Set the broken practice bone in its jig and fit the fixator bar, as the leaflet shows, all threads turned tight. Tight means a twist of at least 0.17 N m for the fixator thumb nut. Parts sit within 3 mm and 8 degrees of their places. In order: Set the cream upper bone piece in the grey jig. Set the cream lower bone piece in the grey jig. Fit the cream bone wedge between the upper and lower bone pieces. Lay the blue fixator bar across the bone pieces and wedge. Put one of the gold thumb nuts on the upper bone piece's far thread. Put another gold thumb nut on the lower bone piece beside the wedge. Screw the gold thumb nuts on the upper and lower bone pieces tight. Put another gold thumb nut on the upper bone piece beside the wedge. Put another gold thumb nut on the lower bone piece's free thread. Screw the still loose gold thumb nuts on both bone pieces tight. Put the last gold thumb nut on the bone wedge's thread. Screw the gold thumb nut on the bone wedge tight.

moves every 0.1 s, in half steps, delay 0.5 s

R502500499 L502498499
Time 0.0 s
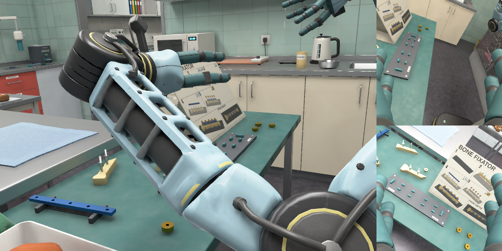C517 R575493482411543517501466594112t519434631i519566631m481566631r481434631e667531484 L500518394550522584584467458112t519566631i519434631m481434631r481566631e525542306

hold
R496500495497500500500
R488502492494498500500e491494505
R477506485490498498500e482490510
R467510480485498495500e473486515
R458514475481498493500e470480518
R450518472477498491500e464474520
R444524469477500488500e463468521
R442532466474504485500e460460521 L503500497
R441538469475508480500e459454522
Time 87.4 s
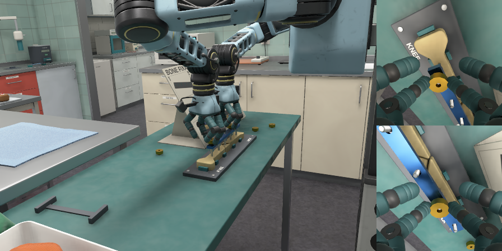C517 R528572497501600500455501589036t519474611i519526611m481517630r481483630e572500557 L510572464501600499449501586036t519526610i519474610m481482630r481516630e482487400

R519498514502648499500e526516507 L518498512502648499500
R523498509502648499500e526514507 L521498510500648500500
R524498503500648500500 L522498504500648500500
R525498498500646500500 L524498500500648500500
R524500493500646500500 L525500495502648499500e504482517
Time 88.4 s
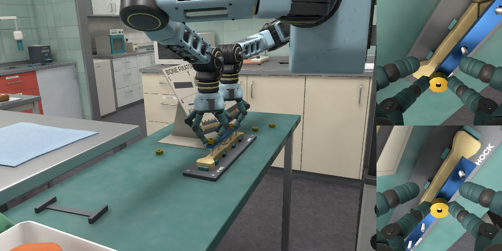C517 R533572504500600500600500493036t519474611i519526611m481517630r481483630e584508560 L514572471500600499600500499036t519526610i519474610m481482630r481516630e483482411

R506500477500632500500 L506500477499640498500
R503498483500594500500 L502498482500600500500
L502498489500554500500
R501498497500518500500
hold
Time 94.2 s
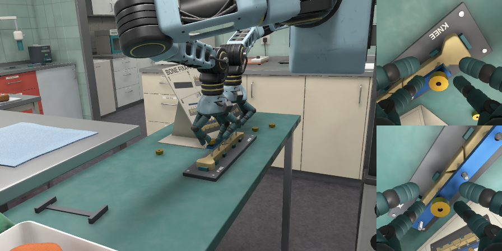C517 R533572495500600500403500478036t519474611i519526611m481526631r481474631e571494557 L516572462500600500411500454036t519526610i519474610m481474631r481526631e483494397

Lm500510501r500491501
Lm500519494r500482494
Lm500519494r500482494
Lm500518493r500482493
Lm500518493r500482493
hold
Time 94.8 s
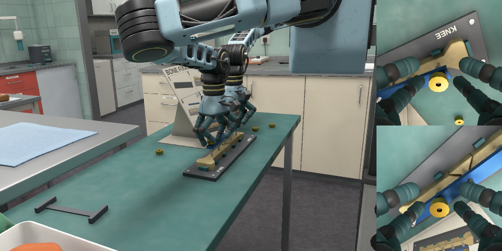C517 R534572495500600500407500464036t519474611i519526611m481526631r481474631e571493557 L517572462500600499420500440036t519526610i519474610m481474631r481525631e483496398

Lr500483492
hold
hold
Rm500491501r500510501
Rm500481494r500519494
Rm500482494r500519494
Rm500482493r500518493
Rm500482493r500518493
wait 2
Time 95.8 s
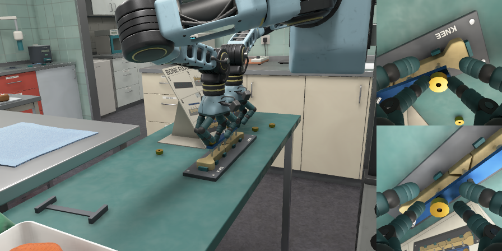C517 R534572495500600500407500464036t519474611i519526611m481524631r481476631e571493557 L517572462500600499420500441036t519526610i519474610m481482630r481516629e483496398

hold
hold
R493498497500546500500 L494498494501548502500e497482499
R486498497500594500500 L487498492501594502500
R480498499500632500500 L480498492500632500500
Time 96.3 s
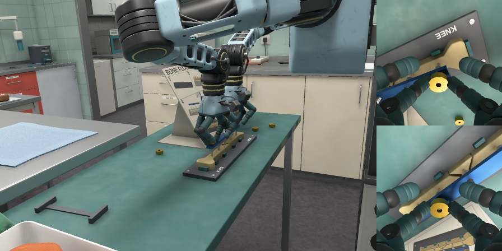C517 R534572495500600500407500464036t519474611i519526611m481517630r481483630e571493557 L517572462500600499420500441036t519526610i519474610m481482630r481516629e483496398

R479498502500644500500e499520496 L478498496500644500500
R480500506500646500500e504520499 L478498500500646500500
R483500511500646500500e507518500 L480498506500648500500
R486500514500646500500 L482498509500648500500
R489498519501648502500 L484498516500648500500
R495498521501648502500 L488498518501648502500e501478526
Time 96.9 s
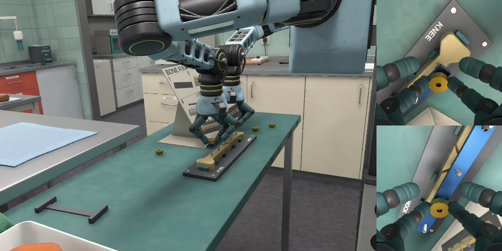C517 R532572495500600500401500513036t519474611i519526611m481517630r481483630e571495557 L515573462500600500401500487036t519526610i519474610m481482630r481516629e482493397

R498498523501648502500 L492498520501648502500
R505500521500646500500 L497498521500648500500
R507498522500646500500 L502498521500646500500
R512498518500648500500 L506498520500646500500
R516498516500648500500e527514508 L511498519500648500500e503484529
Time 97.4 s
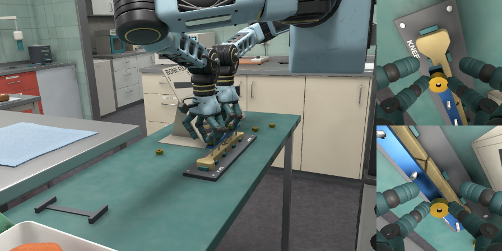C517 R528572497500600500463500593036t519474611i519526611m481517630r481483630e572500557 L510573463500600499440501580036t519526610i519474610m481482630r481516629e482488399

R521500513500648500500 L514498517500648500500e505484528
R523498509500646500500 L519498514500648500500e506486530
R524500503502646499500e518514502 L521498510502648499500e504488524
R523498499502648499500e523524502 L522498504502648499500e505488521
R524498493500648500500e522528497 L524498500499648498500
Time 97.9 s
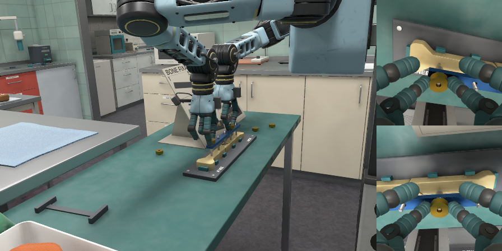C517 R529572502500600500562500578036t519474611i519526611m481517630r481483630e578504559 L510573468500600499540501592036t519526610i519474610m481483630r481516629e482485404

R524498489500648500500e521530495 L524498496500646500500
R522498486500648500500 L522498490500646500500
R517500482499648498500 L522498486499646498500
R514500478500646500500 L518498481499648498500
R510500476500642500500 L514498478500648500500
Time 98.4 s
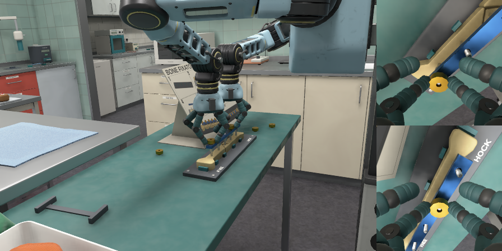C517 R533572504500600500599500484036t519474611i519526611m481517630r481483630e583507560 L514573471500600500600500510036t519526610i519474610m481483630r481517629e483482410

R505498479500622500500 L510498476500648500500
R503498483500594500500 L508498476500640500500
R501498490500558500500 L503498483498600501500
R501498494 L502498489498554501500
hold
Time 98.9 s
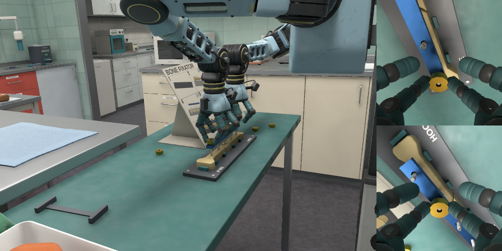C517 R537573501500600500535500406036t519474611i519526611m481517630r481483630e587514558 L518573469500600500558500418036t519526610i519474610m481483630r481516629e484479413

hold
hold
L502498499500500500500
hold
hold
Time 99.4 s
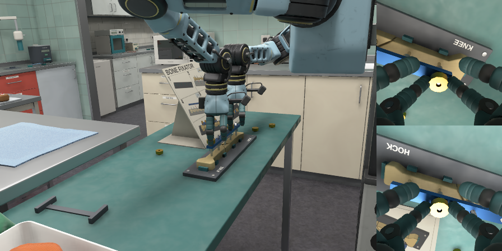C517 R537572498500600500482500402036t519474611i519526611m481517630r481483630e587519555 L519573466500600500486500401036t519526610i519474610m481483630r481516629e484477411

Lm500489500r500511500
Lm500489499r500510499
hold
Lm500493500r500508500
Lm500499501r500502502
Lm500502501r500500502
Lr500498502
hold
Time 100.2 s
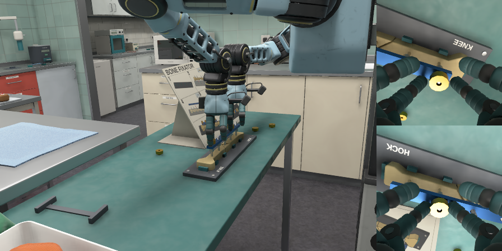C517 R537572498500600500482500402036t519474611i519526611m481517630r481483630e587519555 L519572466500600500485500401036t519526610i519474610m481475630r481523629e484477411

hold
Rm500511500r500489500
Rm500510499r500489499
Rm500509498
Rm500508500r500493500
Rm500502501r500499501
Rm500499502r500502501
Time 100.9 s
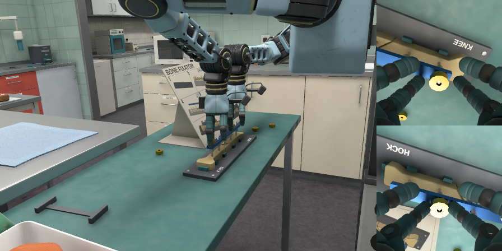C517 R537572498500600500482500402036t519474611i519526611m481517630r481482630e587519555 L519572466500600500485500401036t519526610i519474610m481474631r481526631e484477411

Rr500503501
hold
hold
R501498504500464500500 L502498506500450500500e501500504
R499496510500424500500 L500496514500402500500
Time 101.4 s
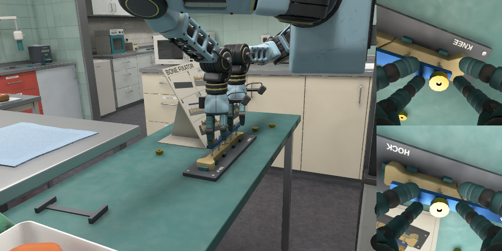C517 R537572498500600500482500402036t519474611i519526611m481528630r481472630e587519555 L519572466500600500485500401036t519526610i519474610m481474631r481526631e484477411

R498496516500384500500e496466519 L496496519500362500500
R495496521500362500500e495460521 L492498520500350500500
R492498520500352500500e493460519 L488498518500346500500
R486498519500348500500e488462515 L484498516501346502500
R482498512500346500500 L481500511501346502500
R478498507500346500500 L477500506501346502500
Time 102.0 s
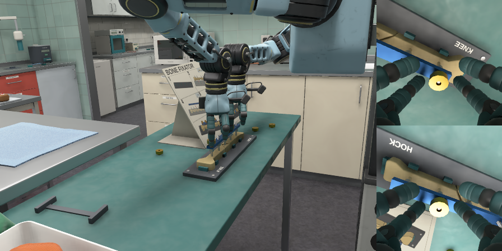C517 R537572499500600500498500400036t519474611i519526611m481526631r481474631e587518556 L519572467500600500507500400036t519526610i519474610m481474631r481526631e484477412

R478498503500346500500 L477500498501346502500e495510482
R477498498500346500500 L477498494501346502500e495510479
R478498493501346502500 L479498490501346502500e495506479
R479498487501346502500 L481500486501346502500
R482498483500346500500 L485498481501346502500
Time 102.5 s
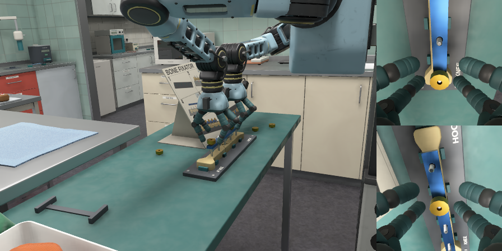C517 R535572503500600500585500447036t519474611i519526611m481526631r481475631e586510560 L516572471500600499592500460036t519526610i519474610m481474631r481526631e484480412

R487500480500346500500 L489500476500346500500
R490498478498346501500 L495498475500348500500
R496498476498346501500 L499500474500348500500e497512471
R502498474500346500500 L505500475500346500500
R508500476500346500500 L509500477498346501500
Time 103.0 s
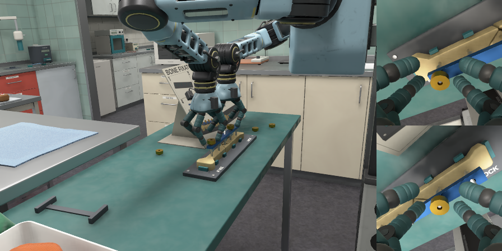C517 R530572503500600500585500552036t519474611i519526611m481526631r481475631e580505559 L511572470500600500577500564036t519526610i519474610m481474631r481526631e483483408

R513500477500346500500e478476493 L515498480500346500500
R515498480500346500500e483472497 L519500482500346500500
R520498484500346500500e487472499 L523500484500346500500
R523500487500346500500e491474501 L525500490500346500500
R524502493500346500500 L527500497498346501500
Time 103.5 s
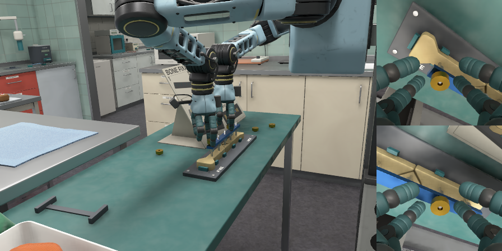C517 R528572499500600500492500600036t519474611i519526611m481526631r481475631e574501557 L510572465500600500478500598036t519526610i519474610m481474631r481526631e482486401

R523502499500354500500 L524502500500354500500
R519502499500396500500 L518502502500394500500e503516508
R510502501499444498500 L510502501500442500500e501508502
hold
hold
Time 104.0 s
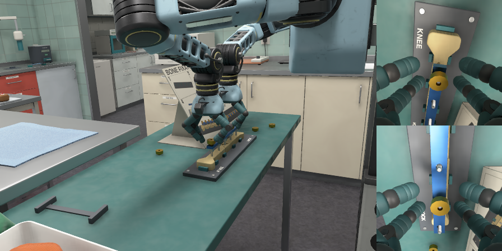C517 R531572495500600500407500537036t519474611i519526611m481526631r481475631e570496557 L513572462500600500403500524036t519526610i519474610m481474631r481526631e482490397

R502498499 L502500499
R502498499501500502500
hold
hold
R502500499500500500500
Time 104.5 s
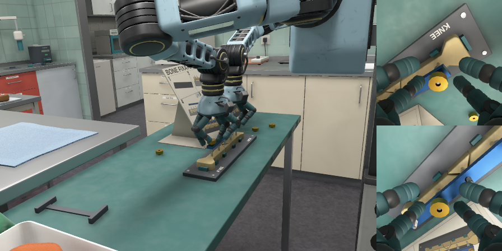C517 R534572495500600500404500470036t519474611i519526611m481526631r481475631e570493557 L516572462500600500410500457036t519526610i519474610m481474631r481526631e483494398

Lm500509502r500491501
Lm500518494r500481494
Lm500518494r500481494
Lm500518493r500482493
Lm500518493r500482493
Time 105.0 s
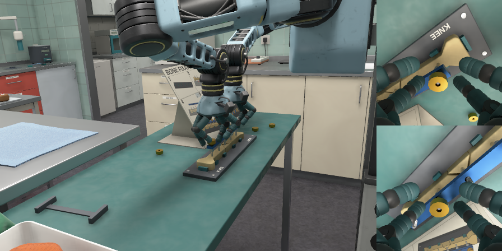C517 R534572495500600500405500470036t519474611i519526611m481526631r481475631e570493557 L516572462500600500410500457036t519526610i519474610m481474631r481526631e483494398

hold
hold
hold
hold
hold
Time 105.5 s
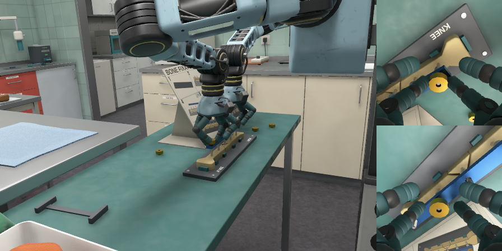C517 R534573495500600500405500470036t519474611i519526611m481526631r481475631e570493557 L516573462500600500410500457036t519526610i519474610m481482630r481517630e483494398

Rm500491502r500509502
Rm500482494r500518494
Rm500482494r500519494
Rm500482493r500518493
Rm500482493r500518493
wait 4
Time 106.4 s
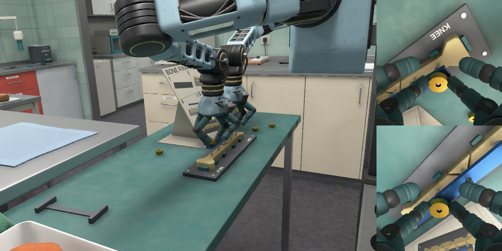C517 R534573495500600500405500470036t519474611i519526611m481518630r481482630e570493557 L516573462500600500410500457036t519526610i519474610m481482630r481516630e483494398

R494498499500544500500 L495498496500544500500
R489498498500588500500 L488498496500588500500
R483498500500624500500 L482498498500624500500
R481498503500636500500 L479498502500636500500e496472501
R481498508500638500500 L481498503500640500500e497472507
R483498511500640500500 L483498507500640500500e498472511
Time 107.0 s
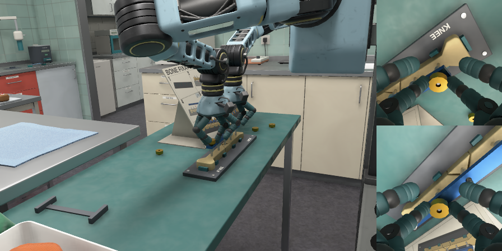C517 R534573495500600500404500471036t519474611i519526611m481518630r481483630e570493557 L516573462500600500409500458036t519526610i519474610m481482630r481516630e483494398

R487498513501640502500 L485498513500640500500e500478517
R490498517501640502500 L487498516500640500500e499476520
R493498519500640500500 L491498518500640500500
R499498520500640500500 L493498519500640500500
R505498521500640500500 L499498520500640500500
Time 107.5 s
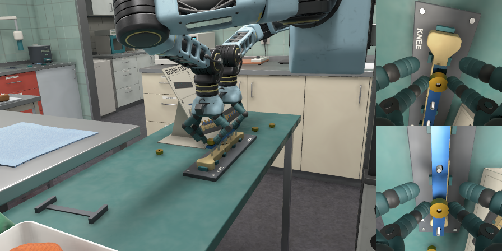C517 R530573495500600500416501554036t519474611i519526611m481517630r481483630e571497557 L512573462500600500409500542036t519526610i519474610m481482630r481516630e482490398

R506500520500636500500 L503498519500640500500
R509498518500628500500 L508498519502640499500
R512500514502610499500 L511498517502632499500e504486524
R507498507502576499500e509504503 L509498511502594499500
L505498504500552500500
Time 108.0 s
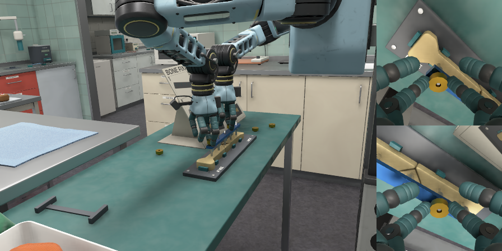C517 R528572499500600500501500600036t519474611i519526611m481517630r481483630e574502557 L509573466500600499487501599036t519526610i519474610m481482630r481516630e482486402

hold
hold
hold
hold
hold
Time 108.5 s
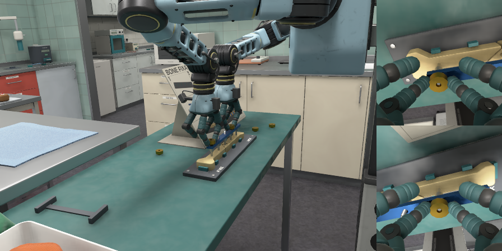C517 R529573503500600500571500570036t519474611i519526611m481517630r481483630e579505559 L511573470500600500568500574036t519526610i519474610m481482630r481517630e483483407

Lm500497499r500502499
Lm500489499r500511499
Lr500510499
Lm500489500r500510499
Lm500497501r500504501
Lm500502501r500500501
Lm500504501r500498502
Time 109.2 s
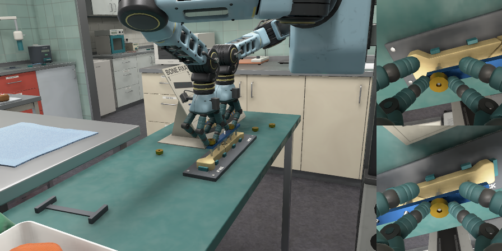C517 R529573503500600500573500568036t519474611i519526611m481517630r481483630e579505559 L511573470500600500571500571036t519526610i519474610m481481630r481518630e483483408

Lm500503501
hold
hold
Rm500511500r500489500 Lr500499500
Rm500511499r500490499 Lr500498500
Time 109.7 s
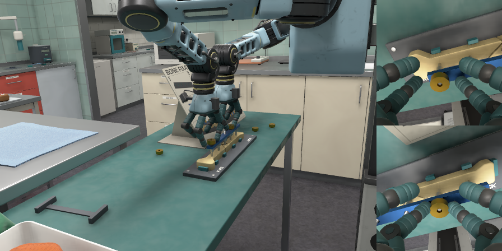C517 R529573503500600500573500568036t519474611i519526611m481517630r481483630e579505559 L511573470500600499571500571036t519526610i519474610m481472630r481527630e483483408

Rr500491498
Rm500507500r500492500 Lr500499500
Rm500501501r500498501
Rm500498502r500501502 Lr500501500
hold
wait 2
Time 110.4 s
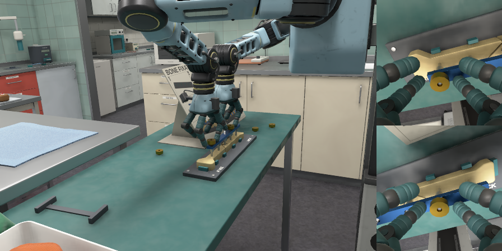C517 R529572503500600500573500568036t519474611i519526611m481526629r481475629e579505559 L511573469500600499571500571036t519526610i519474610m481474631r481525631e483483408

R499496496500466500500 L498496494501466502500
R496496491501432502500 L496494491501432502500
R494496484501406502500 L494494484500404500500
R495498482500396500500 L493498483500396500500
R497498481500394500500 L495500482500394500500
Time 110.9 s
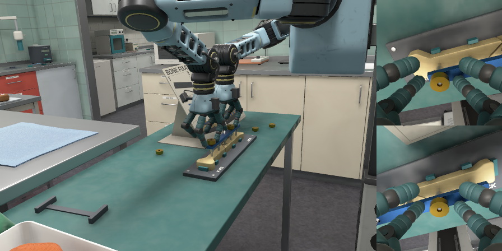C517 R529572503500600500573500568036t519474611i519526611m481526631r481474631e579505559 L511573469500600499571500571036t519526610i519474610m481474631r481525631e483483408

R499500484500400500500 L499502484501400502500
R502502489500428500500 L501502487500428500500
hold
R502500496 L502500496500486500500
hold
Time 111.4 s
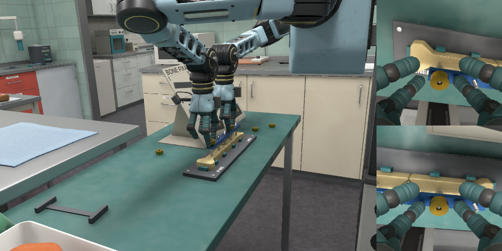C517 R528572500500600500530500595036t519474611i519526611m481526631r481474631e576503558 L510572467500600500526500597036t519526610i519474610m481474631r481525631e482484405

hold
hold
Lm500509501r500490501
Lm500519494r500481494
Lm500519494r500481494
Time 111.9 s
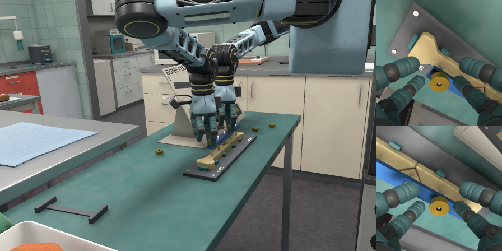C517 R528572499500600500491500600036t519474611i519526611m481526631r481474631e574502557 L509572466500600500487500599036t519526610i519474610m481474631r481525631e482486402

Lm500518493r500482493
Lm500518493r500482493
hold
hold
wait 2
Rm500490501r500509501
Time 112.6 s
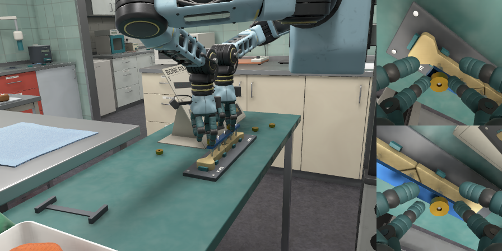C517 R528572499500600500491500600036t519474611i519526611m481526631r481474631e574502557 L509572466500600500487500599036t519526610i519474610m481483630r481517630e482486402

Rm500481494r500519494
Rm500481494r500519494
Rm500482493r500518493
Rm500482493r500518493
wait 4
R503498508500548500500 L503498508500548500500e501490516
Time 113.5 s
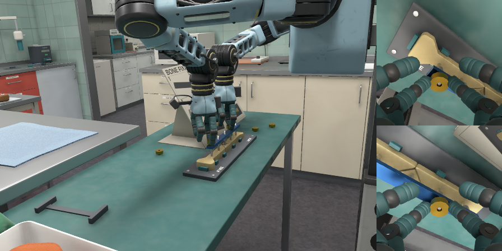C517 R528572499500600500491500600036t519474611i519526611m481518630r481482630e574502557 L509572466500600500487500599036t519526610i519474610m481483630r481517630e482486402

R506498516500596500500 L503498515500598500500
R509498520498636501500 L507498522500638500500
R512498521500648500500 L512498521500650500500
R517500518500652500500e528514510 L517498518500652500500
R520498515500652500500 L519498514500652500500
R523498509500654500500 L521498510500646500500e504486524
R525498505500652500500 L521498505500634500500e503484519
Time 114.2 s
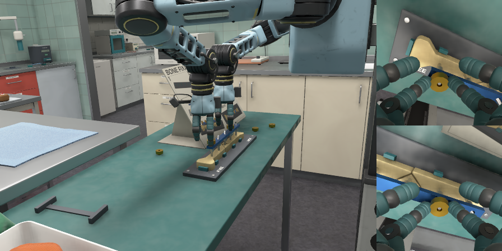C517 R528572500500600500522500598036t519474611i519526611m481517630r481483630e575502558 L509573467500600500518500598036t519526610i519474610m481483630r481517630e482485403

R525498498500652500500 L516498502502594499500
R525498495500652500500 L509498499502552499500
R523498487499654498500
R520498484499646498500
R515500487499606498500
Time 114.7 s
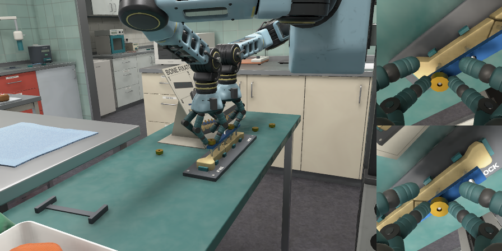C517 R531572504499600500597501526036t519474611i519526611m481517630r481483630e582506560 L513572471500600500595500531036t519526610i519474610m481483630r481518630e483483409

R509500492
R504500495500520500500
hold
R501498497
hold
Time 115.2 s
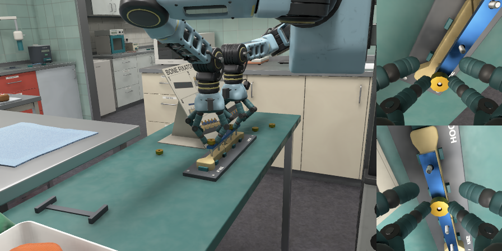C517 R536572502500600500569500428036t519474611i519526611m481517630r481483630e587512559 L514572471500600500600500500036t519526610i519474610m481483630r481518631e483481411

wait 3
R501498497
hold
hold
R503498491500540500500 L507498496498540501500
R506498487500572500500 L513498494498572501500
R506498487500572500500 L513498494500572500500
L508498494500544500500
L503498493
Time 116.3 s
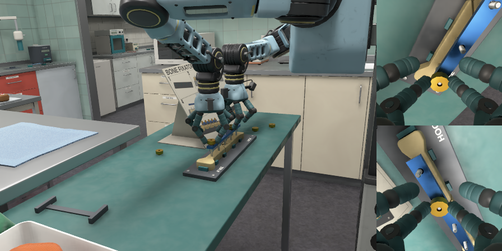C517 R536572502500600500557500418036t519474611i519526611m481517630r481483630e587513559 L514572471500600500600500501036t519526610i519474610m481483630r481518631e483481411

hold
hold
Lm500497499r500502499
Lm500489499r500512499
Lm500490499r500511499
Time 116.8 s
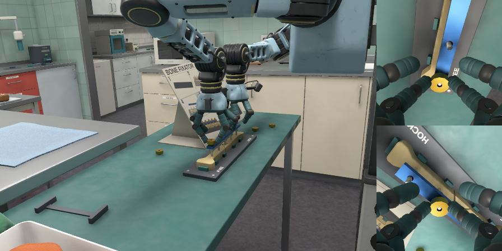C517 R537572501500600500527500404036t519474611i519526611m481517630r481483630e588516557 L516572471500600500595500468036t519526610i519474610m481484630r481518631e484481412

Lm500489499r500512499
Lm500493501r500506501
Lm500497501r500501501
Lm500500502r500498501
hold
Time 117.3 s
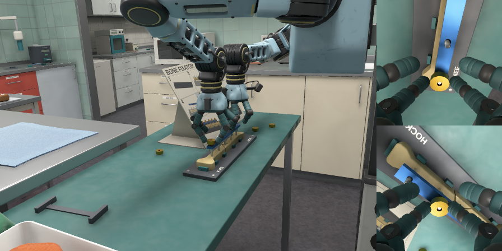C517 R537572501500600500526500403036t519474611i519526611m481517630r481483630e588516557 L516572471500600500594500466036t519526610i519474610m481478629r481523630e484480412

hold
Rm500511500r500489500
Rm500510499r500489499
hold
Rm500508500r500493500
Rm500502501r500499501
Rm500499501r500502501
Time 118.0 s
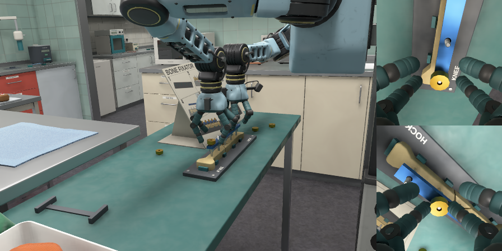C517 R537572500500600500526500403036t519474611i519526611m481517630r481483630e588516557 L516572471500600500594500466036t519526610i519474610m481471631r481529631e484480412

Rr500503501
hold
hold
R499498506500454500500
R493496512500406500500e492472513
